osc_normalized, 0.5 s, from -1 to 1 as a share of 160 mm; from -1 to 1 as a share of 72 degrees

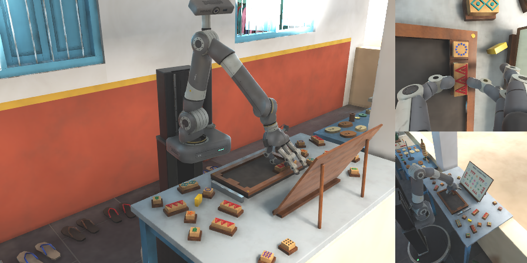R 477 212 923, 22 24 -95, 96 11 25, 24, tips 0 -25 158, 30 94 176, 0 22 160, -30 95 176. Base. Camera 1534 -842 1652, -80 47 -36, 51 86 -2

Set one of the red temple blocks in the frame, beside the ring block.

[0.002, -0.001, 0.024, 0.000, 0.000, 0.000, 0.60, 0.000, -0.058, 0.016, 0.000, 0.000, 0.000, 0.000, 0.081, 0.029, 0.000, 0.000, 0.000, 0.000, 0.000, 0.000]
